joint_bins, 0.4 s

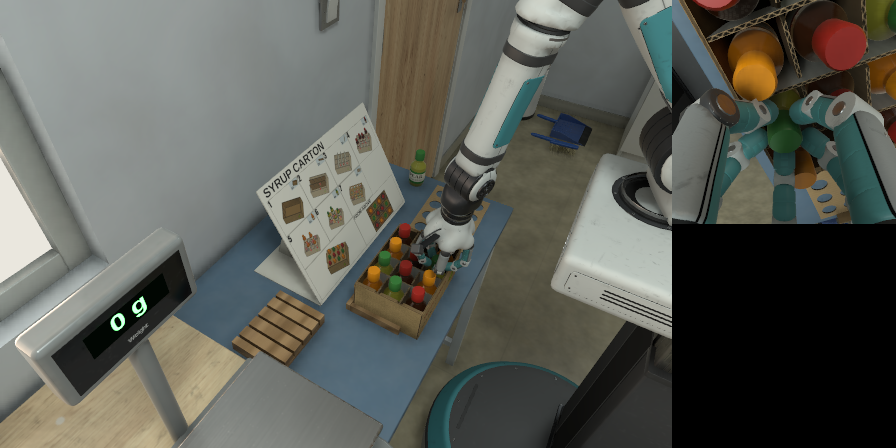R joints -21 29 142 -47 8 139, 375 94 109, 10 -7 -99, 31 -95 10, 26, tips 0 -21 146, 20 -6 147, 12 17 147, -12 17 146, -20 -6 147. Torso joints 794. Base. Camera 201 803 870, 38 -62 -69, -85 -53 1

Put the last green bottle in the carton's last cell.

128 124 129 142 130 113 45 128 128 128 128 128 128 128 128 128 128 127 128 128 128 128 128 128 128 128
